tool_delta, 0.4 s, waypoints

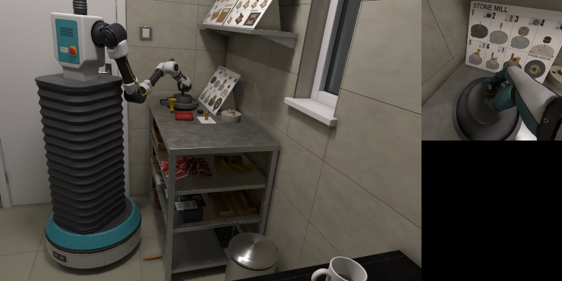R -152 427 1993, -16 85 50, 95 0 30, 21, tips 15 28 125, 24 64 126, 6 65 125, -10 40 66, -22 39 60. Base. Camera 1390, 3 36 93, 100 -8 0

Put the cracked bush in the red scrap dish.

R498500504500500500479t502517495i499489497m500490497r500500497l501500498 B500500500
